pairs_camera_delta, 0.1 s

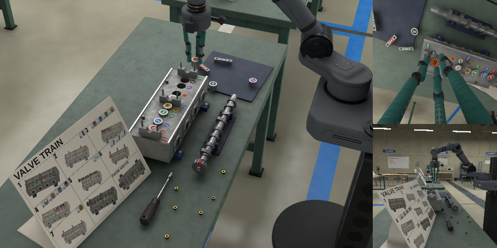R 34 -240 1946, 0 75 66, 64 50 -58, 30. Base. Camera 1320, 1 -75 -66

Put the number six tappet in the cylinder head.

position x=-36 y=+28 z=-21 rotation rx=+0.1 ry=-0.2 rz=+0.1 grip=-7
